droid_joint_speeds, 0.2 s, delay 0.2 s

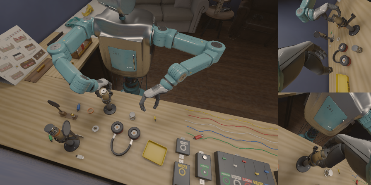R joints 97 9 -87 68 125 -100 -100, 438 -15 193, -1 1 -100, -95 30 1, 46, tips 15 16 125, 21 77 126, 4 77 125. L joints 100 80 -88 123 90 -42 -25, 487 267 232, 39 3 -92, -44 88 -17, 42, tips 15 -18 125, 21 -75 126, 4 -76 125. Torso joints 283. Base. Camera 834 302 823, -58 -15 -80, -26 97 0

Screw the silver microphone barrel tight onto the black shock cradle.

[0.00, 0.00, 0.00, -0.01, 0.00, 0.00, 0.00, 0.55, 0.000, 0.015, 0.000, 0.000, -0.013, 0.000, 0.000, -0.007, 0.000, 0.00, 0.00, 0.00, 0.00, 0.00, 0.00, 0.00, 0.56, 0.000, 0.000, 0.000, 0.000, 0.000, 0.000, 0.000, 0.000, 0.000, 0.000, 0.000, 0.000, 0.00]
